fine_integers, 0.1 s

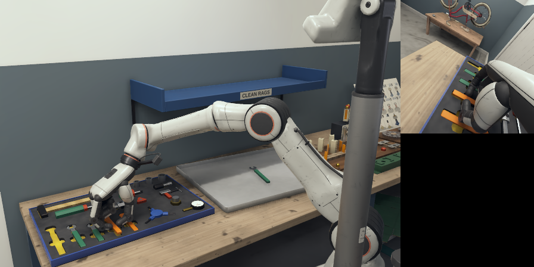R 482 524 840, -17 1 -99, -16 99 3, 2, tips 25 50 154, 26 81 157, 9 64 89, -14 61 80, -31 59 72. Base. Camera -526 694 1436, 87 -39 -29, -41 -91 -1
48189,52397,83987,2411,-29650,-301,183,2451,4956,15428,2564,8143,15655,912,6395,8870,-1426,6060,7967,-3100,5935,7193,0,0,0

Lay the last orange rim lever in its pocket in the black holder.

48081,52370,83867,2494,-29649,-301,24,2553,5745,15036,2668,7533,15433,915,6398,8862,-1507,6137,7884,-3039,5935,7183,0,12,-1
